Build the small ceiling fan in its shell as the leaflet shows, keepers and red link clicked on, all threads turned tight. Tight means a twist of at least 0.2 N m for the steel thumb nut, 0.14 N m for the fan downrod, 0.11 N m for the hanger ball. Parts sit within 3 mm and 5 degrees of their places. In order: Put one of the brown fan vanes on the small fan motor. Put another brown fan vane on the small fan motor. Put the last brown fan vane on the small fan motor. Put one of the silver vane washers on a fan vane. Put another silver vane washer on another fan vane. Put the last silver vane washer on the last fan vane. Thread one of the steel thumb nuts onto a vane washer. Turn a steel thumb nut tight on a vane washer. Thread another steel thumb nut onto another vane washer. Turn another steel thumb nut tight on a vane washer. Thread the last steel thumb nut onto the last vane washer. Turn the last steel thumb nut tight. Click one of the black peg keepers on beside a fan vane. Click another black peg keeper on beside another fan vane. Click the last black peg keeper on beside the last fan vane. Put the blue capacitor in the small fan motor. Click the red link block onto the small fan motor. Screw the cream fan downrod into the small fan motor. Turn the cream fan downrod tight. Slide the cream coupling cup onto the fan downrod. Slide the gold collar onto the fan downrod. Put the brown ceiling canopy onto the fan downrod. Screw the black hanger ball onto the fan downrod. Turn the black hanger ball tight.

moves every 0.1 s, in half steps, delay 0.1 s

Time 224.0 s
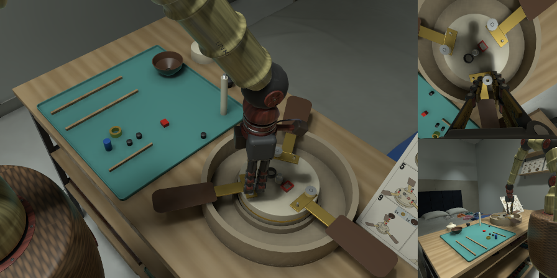C548 R520691388500600500508500400023e457540365

hold
hold
hold
hold
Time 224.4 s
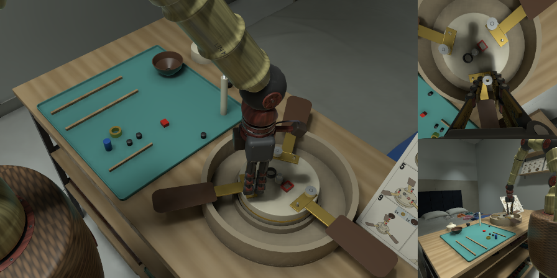C548 R520692388500600500508500400023e458540365

R497496501
hold
hold
hold
hold
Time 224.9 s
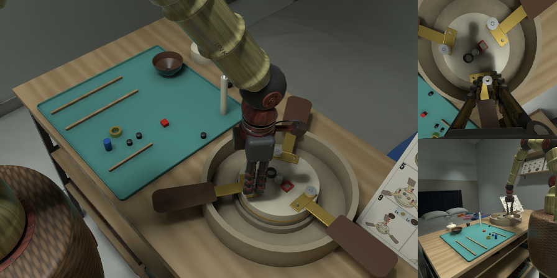C548 R520691388500600500508500400023e458540365

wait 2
R496500498
R496502498
hold
R498500499
R498502499
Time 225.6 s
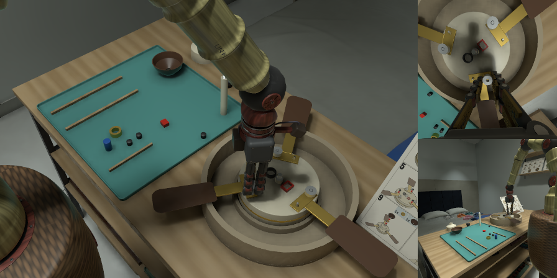C548 R520692388500600500508500400023e458540365

R498506499
R498508499
R497508501
R498508499
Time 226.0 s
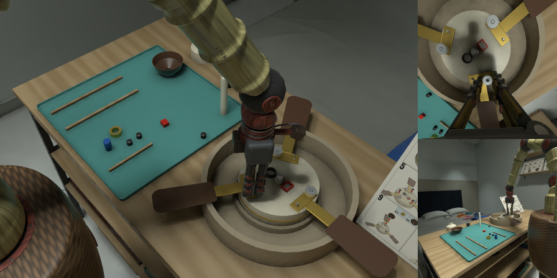C548 R520694388500600500508500400023e459541366

R498506499
R498504499
hold
hold
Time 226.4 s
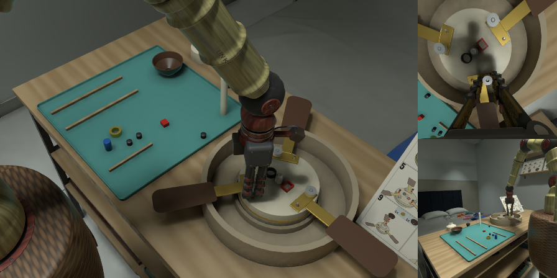C548 R520695388500600500508500400023e459542366

R498500499500548500500
R498500499500598500500
R498500499500622500500
R498500499500624500500
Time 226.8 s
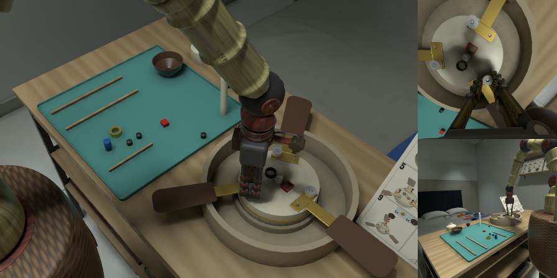C548 R520695388500600500466500406023e460542366

R498500499500626500500
R499500497500626500500
R499500497500626500500
R499500497500626500500
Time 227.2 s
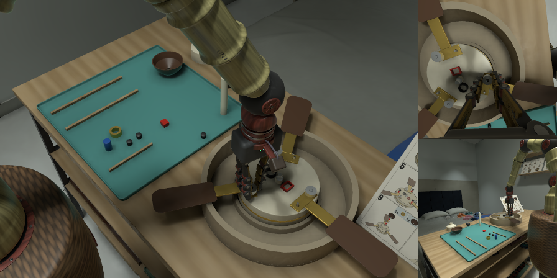C548 R520695388500600500406500467023e460542366

R497500497500626500500
R496500498502626501500
R496500498502626501500
R496500498500626500500
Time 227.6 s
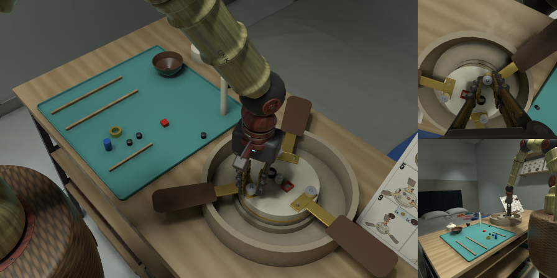C548 R520695388500600500415500553023e460542366

R496500498500626500500
R496500498502626501500
R496500498502626501500
R496500498500624500500
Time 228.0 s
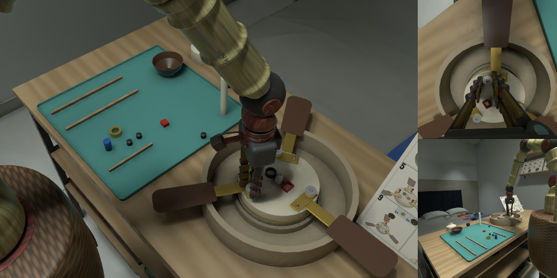C548 R520696388500600500487500599023e460542366

R496500500500624500500
R496500500500626500500
R496500500502626501500
R496500500502626501500
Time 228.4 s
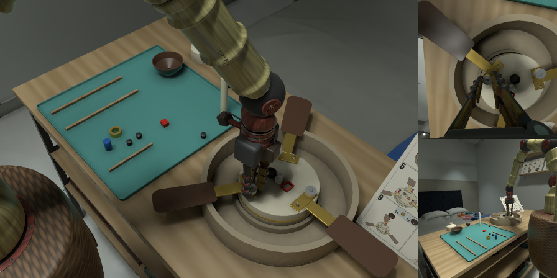C548 R520696388500600500568500573023e460542366

R496500500500626500500
R497500501500626500500
R497500501500626500500
R497500501500626500500
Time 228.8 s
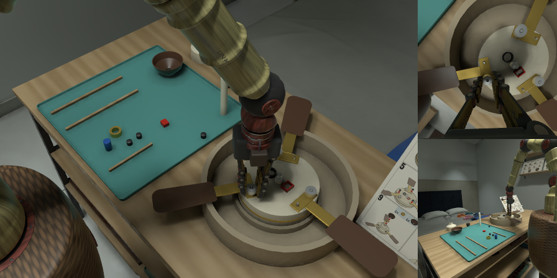C548 R520696388500600500600500493023e460542366

R497500501500626500500
R497500501500618500500
R497500501501576498500
hold
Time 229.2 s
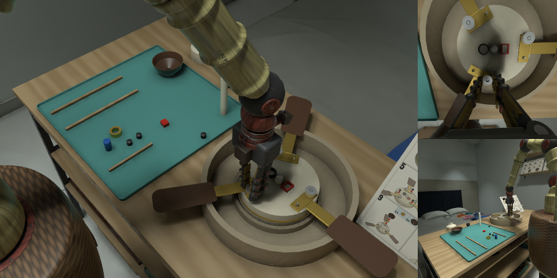C548 R520696388500600500562500421023e460542366

R498500499500506500500
hold
hold
R498500499500500500510
R498500499500500500509
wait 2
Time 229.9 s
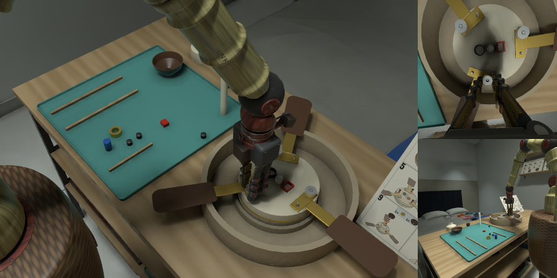C548 R520696388500600500557500418023e460542366

hold
hold
R498496499500492500500
R496494498500452500500
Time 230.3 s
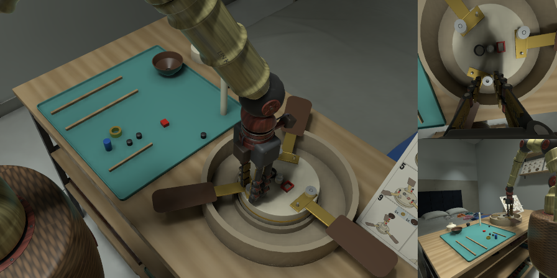C548 R520696388500600500557500418032e460543366

R498494499500406500500
R498494499500382500500
R498496499500376500500
R496496498500376500500
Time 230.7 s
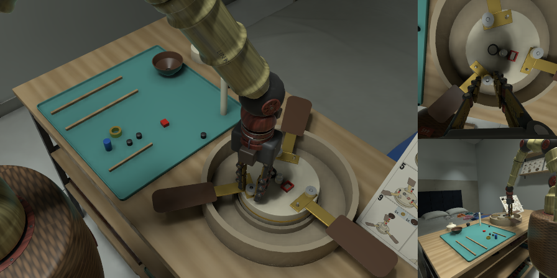C548 R520696388500600500592500460032e460542366

R496498498500376500500
R498498499500376500500
R498498499500376500500
R500496500500376500500
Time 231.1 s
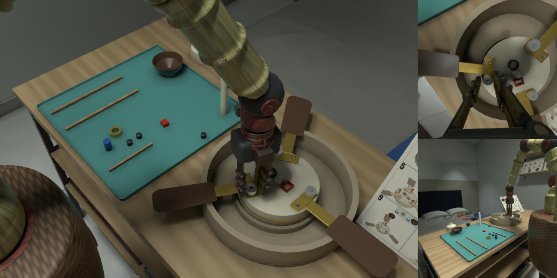C548 R519696388500600500589500546032e460542366

R499496497500376500500
R499496497500376500500
R498498499500376500500
R498498499500376500500
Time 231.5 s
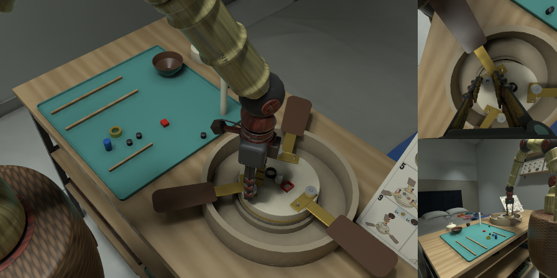C548 R520696388500600500521500598032e460542366

R498496499500376500500
R498496499500376500500
R500496500500376500500
R500498500501376498500
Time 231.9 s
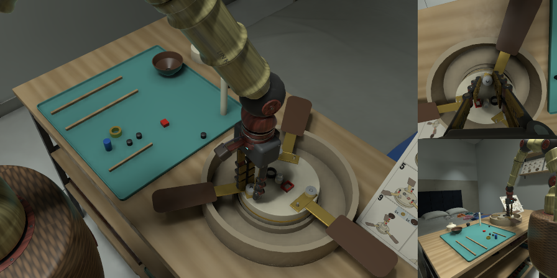C548 R520696388500600500437500578032e460542366

R498496499501376498500
R496496498498376499500
R497496501498376499500
R499498502500378500500
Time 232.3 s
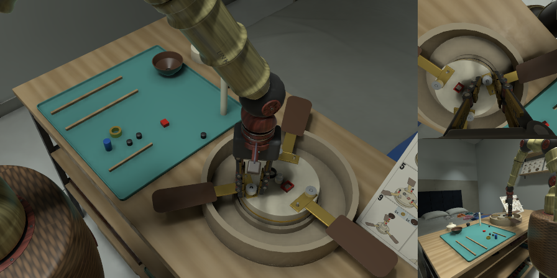C548 R520696388500600500400500500032e460542366

R497498501500378500500
R498498499500376500500
R498496499501376498500
R498496499501376498500
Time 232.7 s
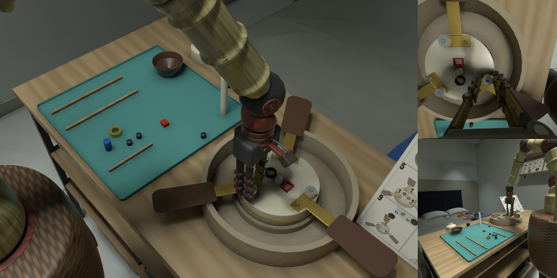C548 R520696388500600500436499423032e460542366

R496496498500384500500
R496498498500424500500
hold
hold
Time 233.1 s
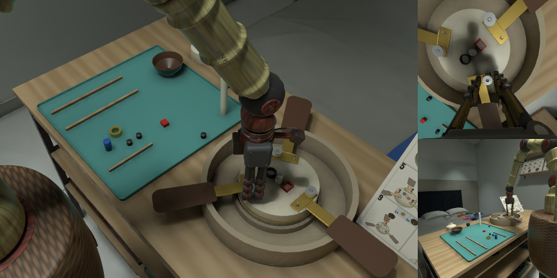C548 R520696388500600500506500400032e460542366

hold
R498496499500500500468
hold
hold
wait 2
